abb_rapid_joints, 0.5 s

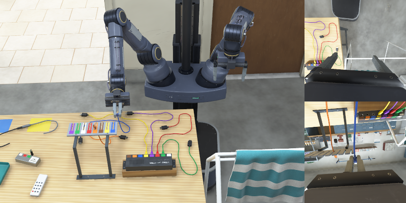R joints 19 22 6 111 -32 -39 1, 627 -287 205, 99 14 -7, -14 99 -1, 10. L joints -18 26 -1 53 -20 107 13, 494 196 321, 0 0 -100, 0 100 0, 110. Torso joints 453. Base. Camera 1966 28 1390, -77 -9 -63, -9 100 -3
T_ROB_R: MoveAbsJ [18.6,21.9,5.5,110.6,-31.9,-39.3,0.8], vmax, fine, tool0;
T_ROB_R: g_MoveTo 10.0;
T_ROB_L: MoveAbsJ [-18.4,25.8,-0.9,52.9,-19.5,106.6,12.7], vmax, fine, tool0;
T_ROB_L: g_MoveTo 110.0;
Set_torso [452.7];
Set_base [0.0,0.0,0.0];

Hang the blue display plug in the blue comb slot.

T_ROB_R: MoveAbsJ [16.9,29.8,5.6,99.8,-28.1,-42.6,-1.4], vmax, fine, tool0;
T_ROB_R: g_MoveTo 0.0;
T_ROB_L: MoveAbsJ [-18.4,25.8,-0.9,52.9,-19.5,106.6,12.8], vmax, fine, tool0;
